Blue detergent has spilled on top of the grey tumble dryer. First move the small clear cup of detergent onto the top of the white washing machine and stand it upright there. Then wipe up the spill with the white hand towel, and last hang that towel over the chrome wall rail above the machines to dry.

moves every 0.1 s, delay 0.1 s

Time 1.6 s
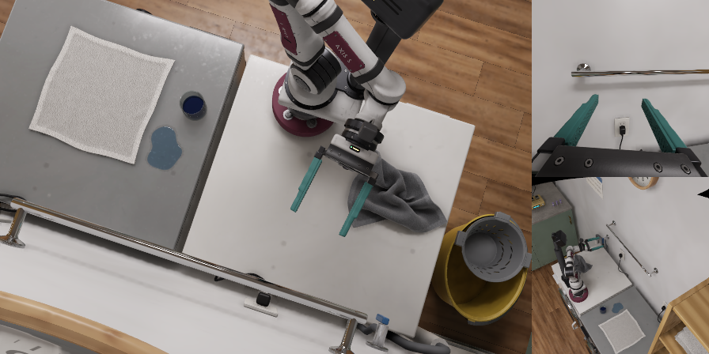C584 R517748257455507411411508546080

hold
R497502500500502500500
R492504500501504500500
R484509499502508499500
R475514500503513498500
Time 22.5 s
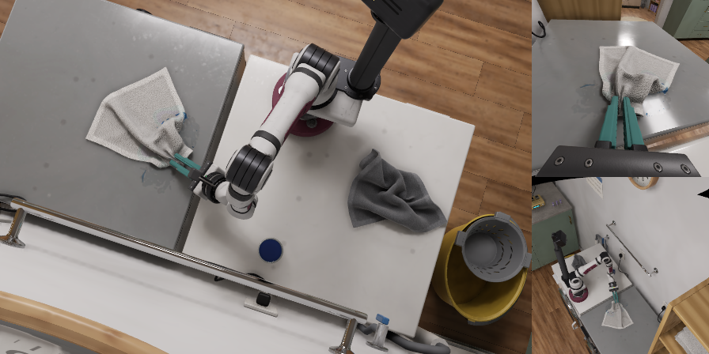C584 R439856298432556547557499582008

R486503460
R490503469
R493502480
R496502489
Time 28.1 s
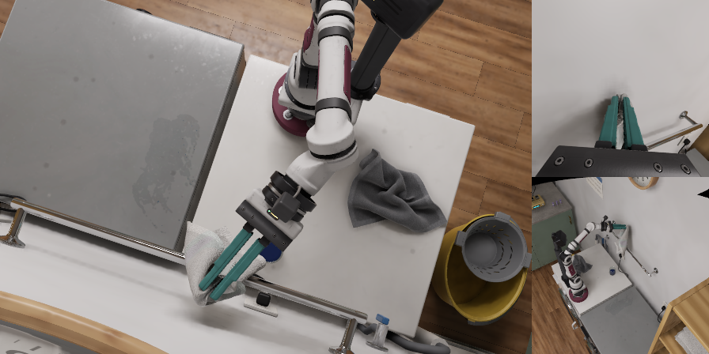C584 R477695230438517424423500563008

R509453483491491507500
R509459487492492506500
R507471491493494504500
R504482494495496503500
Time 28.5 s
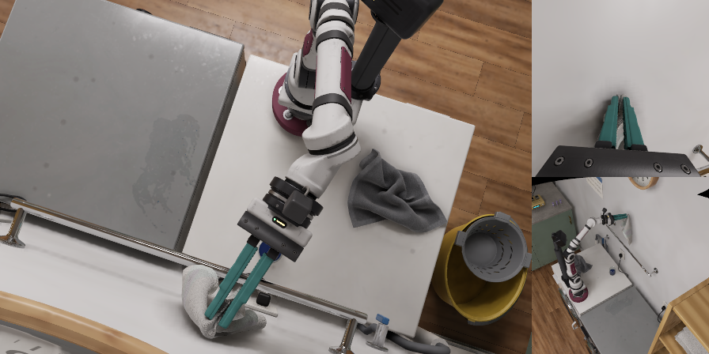C584 R481676224447504416415500553008

R502492497
hold
hold
hold
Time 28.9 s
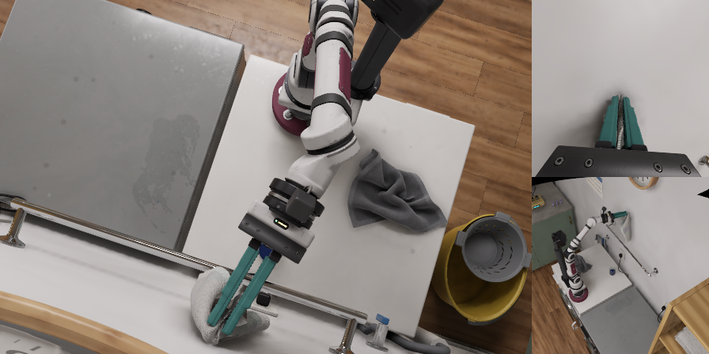C584 R482672223449500414414500551008

hold
hold
hold
hold
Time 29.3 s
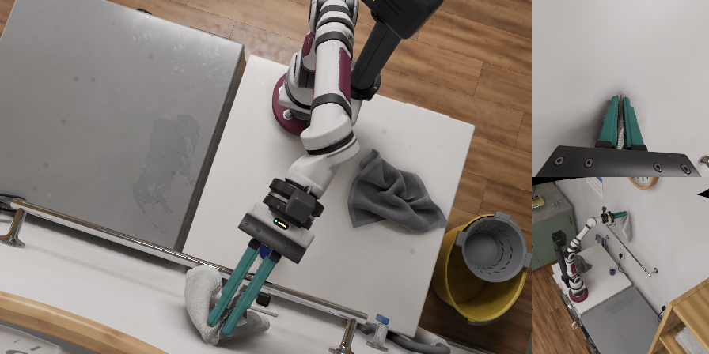C584 R482673223448500414414500552008

hold
hold
hold
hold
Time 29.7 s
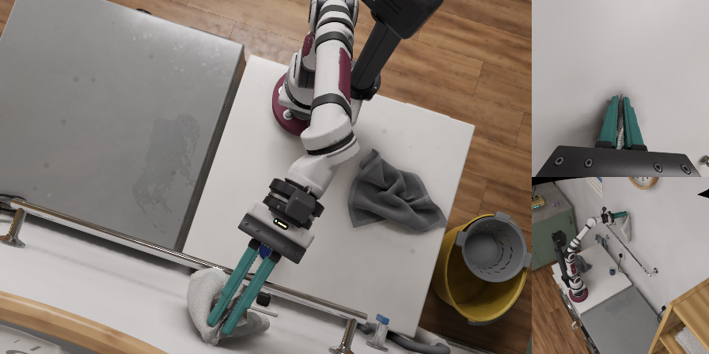C584 R482673223448500414414500552008

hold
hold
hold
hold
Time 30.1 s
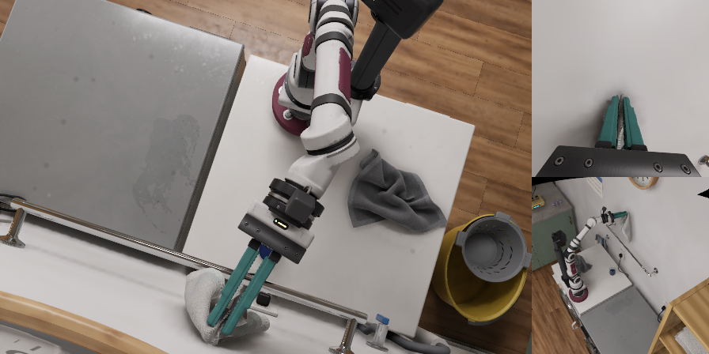C584 R482673223448500414414500552008

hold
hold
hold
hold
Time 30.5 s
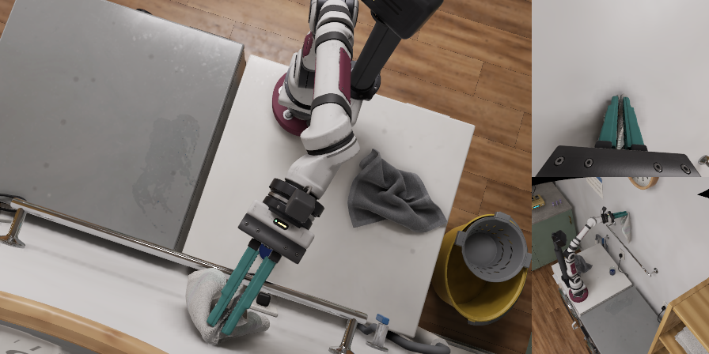C584 R482673223448500414414500552008

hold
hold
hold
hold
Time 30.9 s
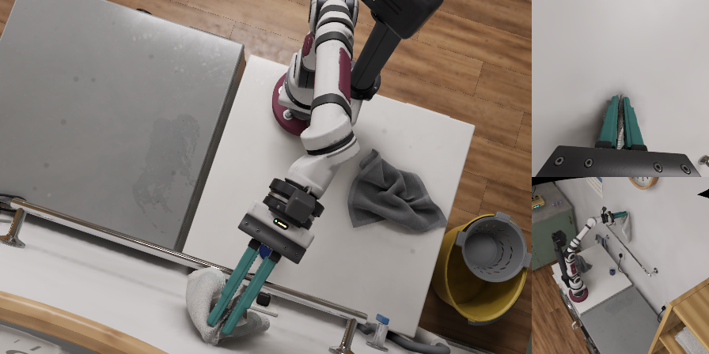C584 R482673223448500414414500552008

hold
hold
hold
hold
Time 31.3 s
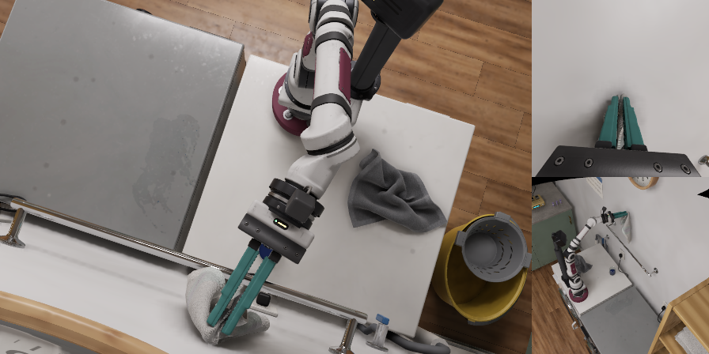C584 R482673223448500414414500552008

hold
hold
R500507499501499499500
R500515499503499498500
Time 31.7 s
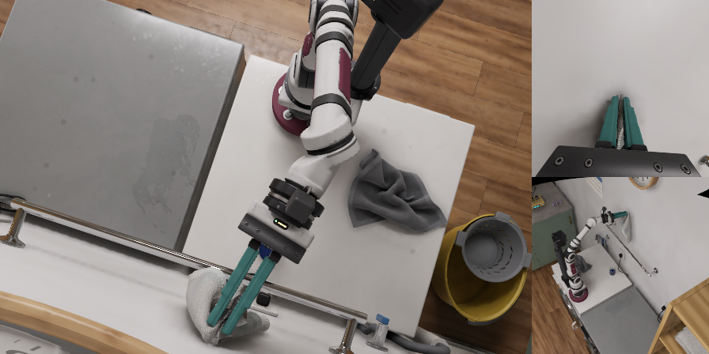C584 R482673223449500414414500551008

R500528500505500497500
R500539500506500496500
R500545500507500496500
R500546500508500496500
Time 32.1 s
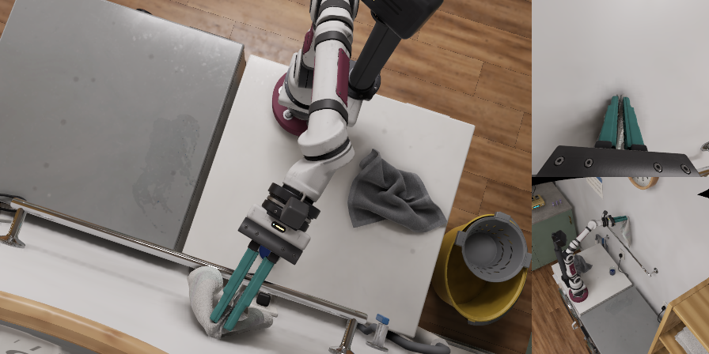C584 R481687223449508414414500551008

R500547500509500495500
R500546500509500495500
R501545500508500495500
R501543501508500495500
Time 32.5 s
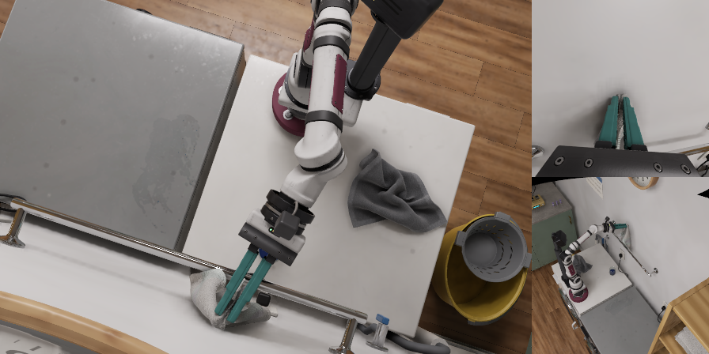C584 R481707223450521416414500552008

R502540503508500495500
R503535507508500495500
R505524515507499496500
R507513523507499496500
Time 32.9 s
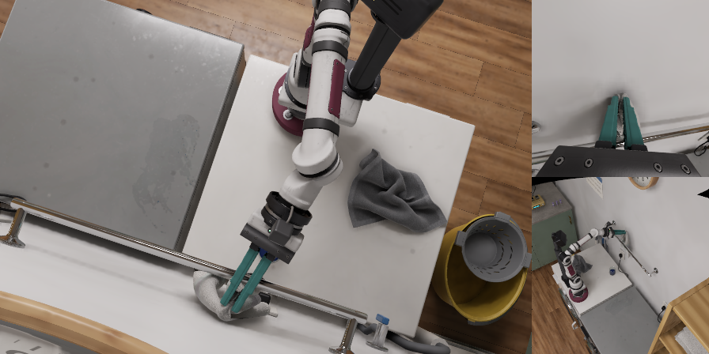C584 R482723225451534419414500552008

R510507528507500496500
R511506530506500496500
R510509530506500496500
R509514528506500497500
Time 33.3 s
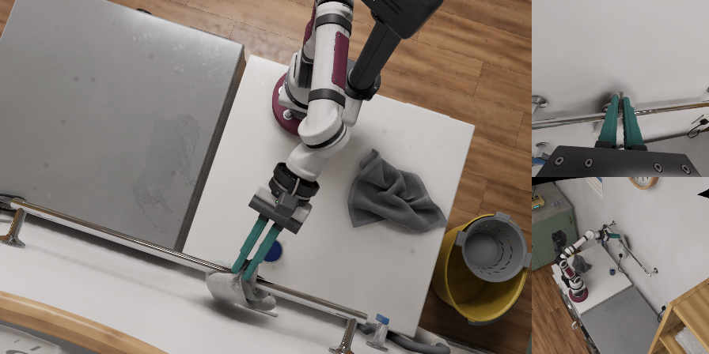C584 R486727238454543422414500551008

R508519524505500497500
R507524519505500497500
R504528513505500497500
R503530508505500498500
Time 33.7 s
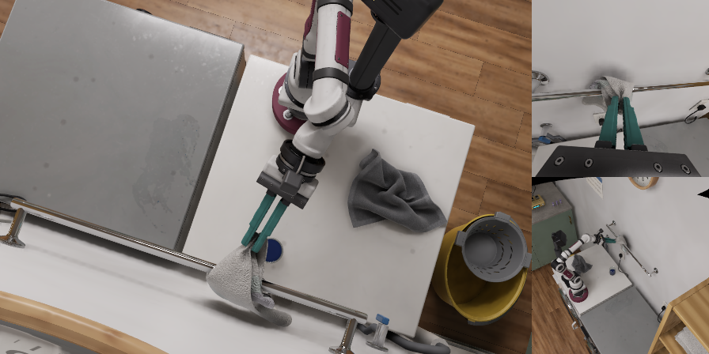C584 R490736247456550426414500551008

R501529502504500498500
R499528496503500498500
R498527493503500498500
R498525492
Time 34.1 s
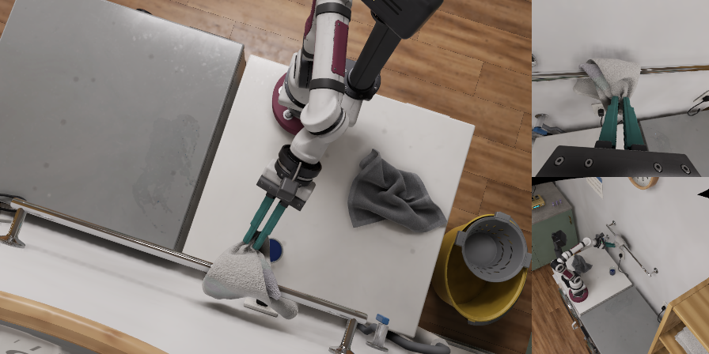C584 R489749248457555428414500552008

R498519493502499499500
R499512496
R499506498501500499500
hold
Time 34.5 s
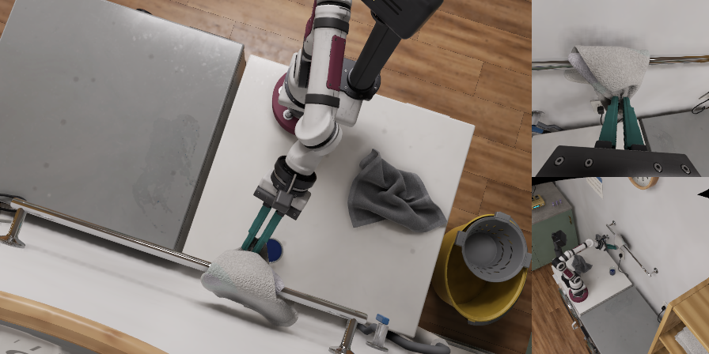C584 R489756245458557429414500551008

hold
hold
hold
hold
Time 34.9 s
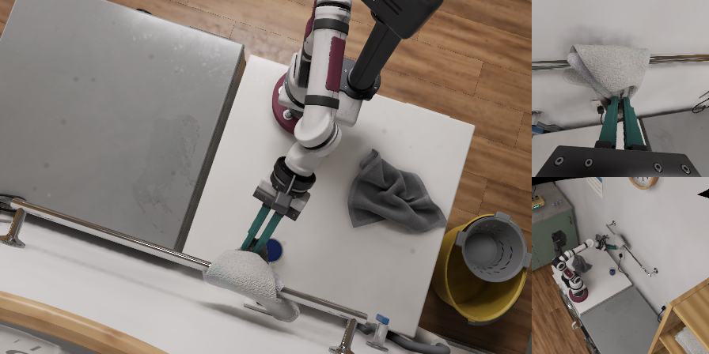C584 R489756245458558430414500551008

hold
hold
hold
hold
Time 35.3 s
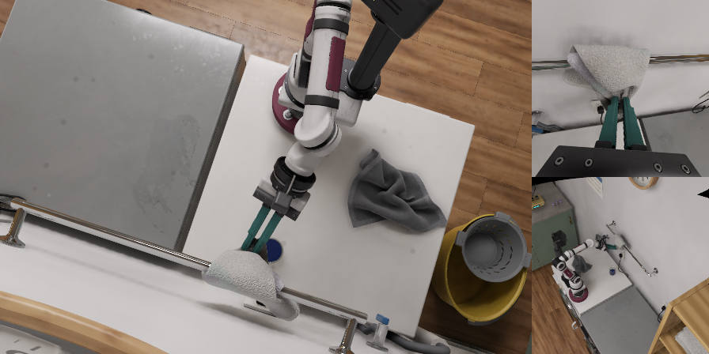C584 R489756245458558430414500551008

hold
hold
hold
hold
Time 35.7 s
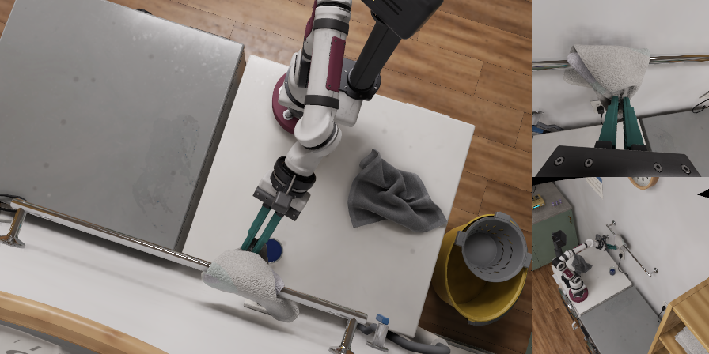C584 R489756245458558430414500551008

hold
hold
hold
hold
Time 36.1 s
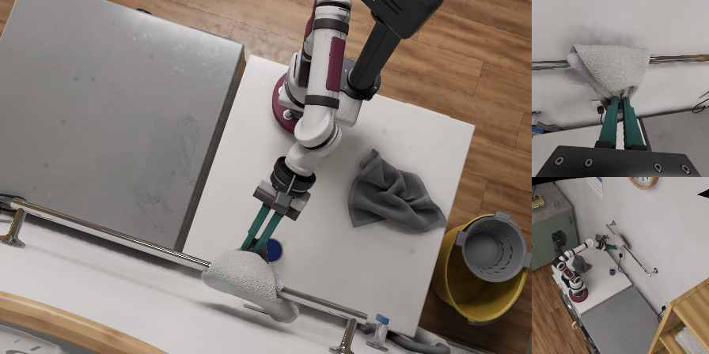C584 R489756245458558430414500551008

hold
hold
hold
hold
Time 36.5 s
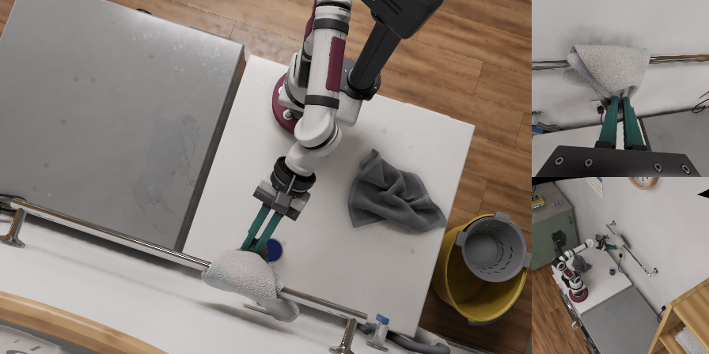C584 R489756245458558430414500551008

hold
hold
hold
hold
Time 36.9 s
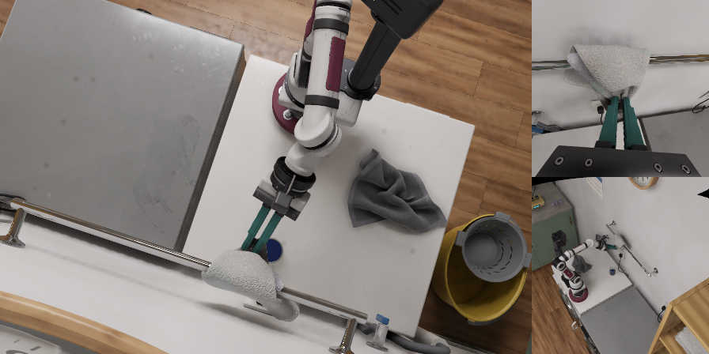C584 R489756245458558430414500551008

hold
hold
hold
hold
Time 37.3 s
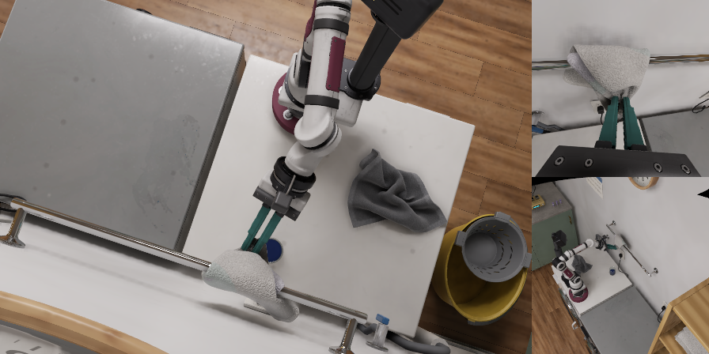C584 R489756245458558430414500551008

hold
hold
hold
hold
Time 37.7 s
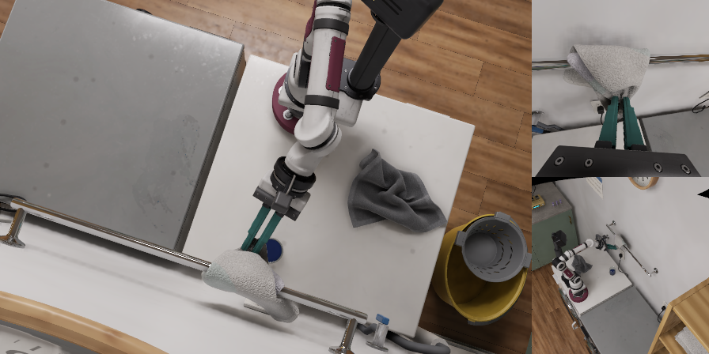C584 R489756245458558430414500551008

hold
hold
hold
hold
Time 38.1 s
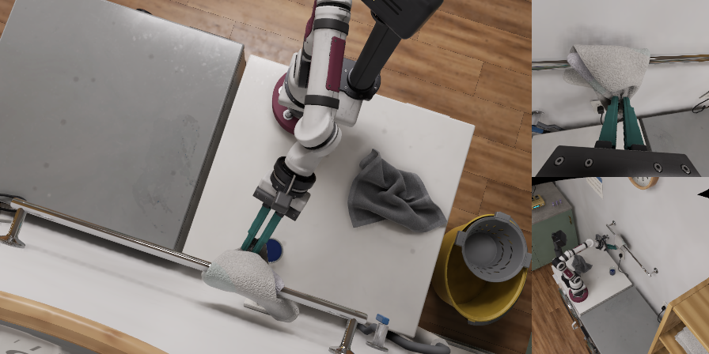C584 R489756245458558430414500551008

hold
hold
R501500500500500500532
hold
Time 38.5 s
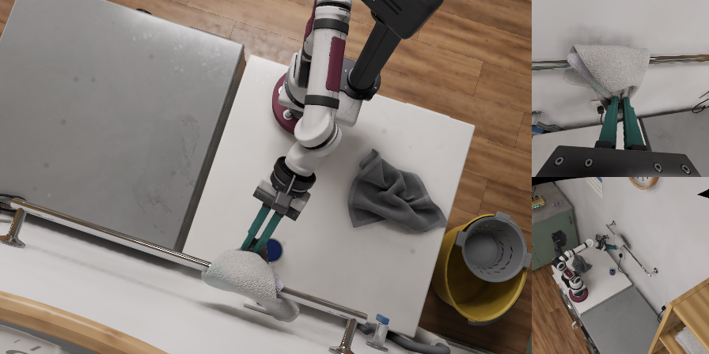C584 R489756245458558430414500551008

hold
hold
hold
hold
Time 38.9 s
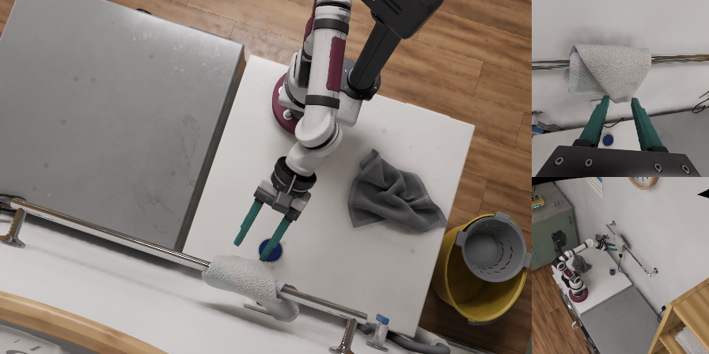C584 R489756245458558430414500551040

hold
R500500502
R502500506
R504500513
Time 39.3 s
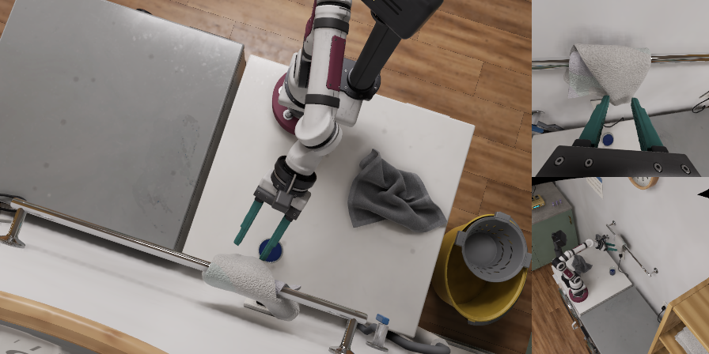C584 R489756246458557430414500551040

R506500520500500500512
R508500524
R509501525500500500531
R508501525501500500500
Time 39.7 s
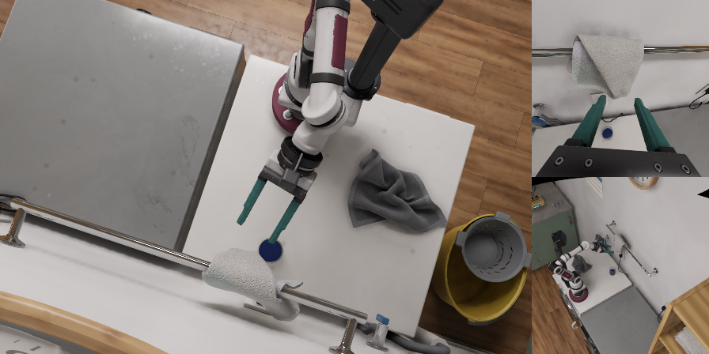C584 R492756255458557429414500551058

R508500524501500500514
R506500519
R504501513
R502500507
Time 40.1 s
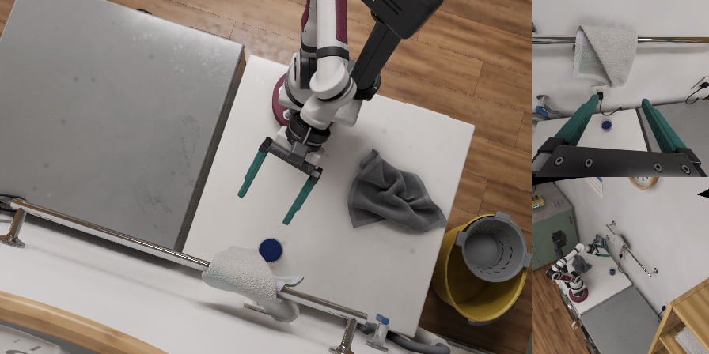C584 R495756264458557429414500551080

hold
hold
hold
hold
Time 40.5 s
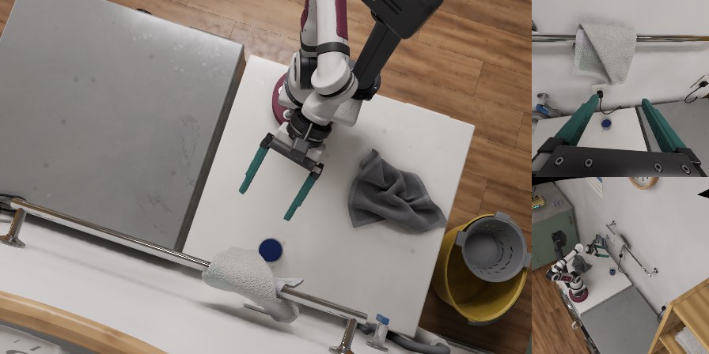C584 R495756265458557430414500551080

hold
hold
hold
hold
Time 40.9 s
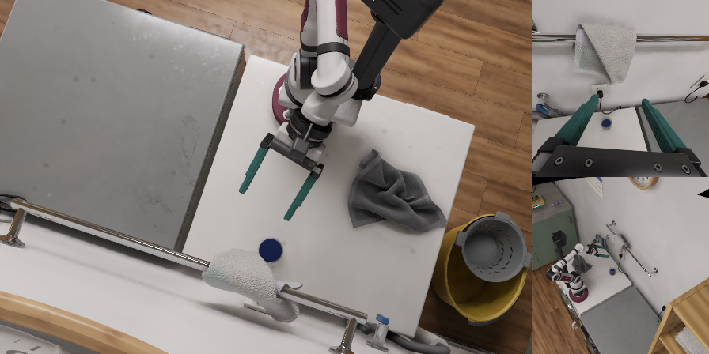C584 R495756265458557430414500551080

hold
hold
hold
hold
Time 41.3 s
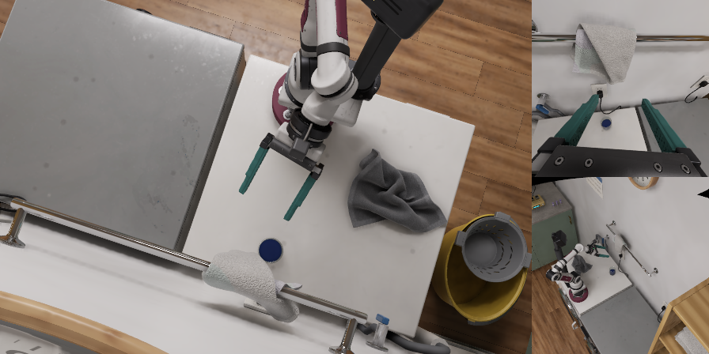C584 R495756265458557430414500551080

hold
hold
hold
hold
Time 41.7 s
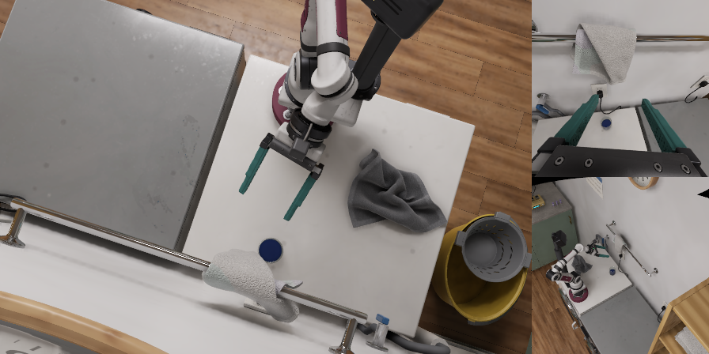C584 R495756265458557430414500551080

hold
hold
hold
hold
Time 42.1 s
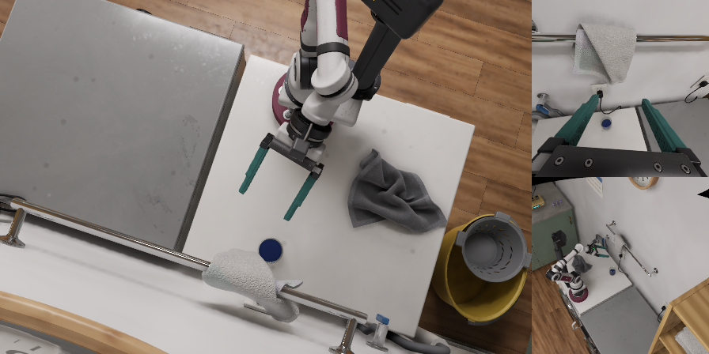C584 R495756265458557430414500551080

hold
hold
hold
hold
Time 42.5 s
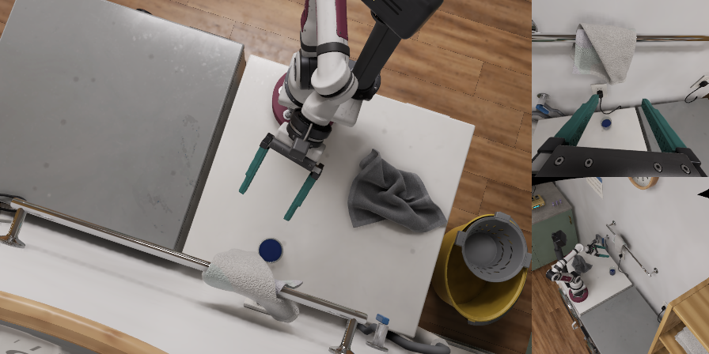C584 R495756265458557430414500551080

hold
hold
hold
hold
